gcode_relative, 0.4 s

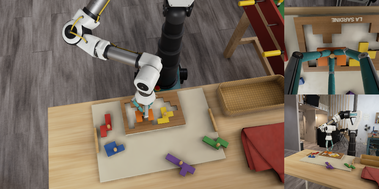R 464 -167 73, 0 0 -100, 36 93 0, 8, tips 0 -9 199, 9 6 199, -9 5 199. Base. Camera 960 -214 1199, -46 3 -89, 1 100 3

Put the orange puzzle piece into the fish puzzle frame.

G91 G1 X-0.7 Y-2.6 Z-1.6 A0.0 B0.0 C0.0 S15.6
M100 (middle) 1.0 1.4 0.3
